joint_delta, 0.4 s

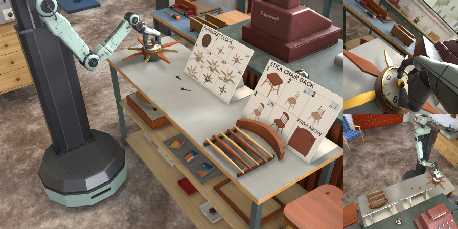R joints -94 19 104 -4 -86 5, 38 603 74, 0 2 -100, 5 100 2, 10, tips 11 35 129, 36 74 131, 8 54 84, -14 51 74. Torso joints 582. Base. Camera 1886 -411 1105, -69 42 -60, 55 83 -5

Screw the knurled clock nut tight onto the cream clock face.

R500500499500500500490t507514497i495486496m500500499r500500499 B500500500
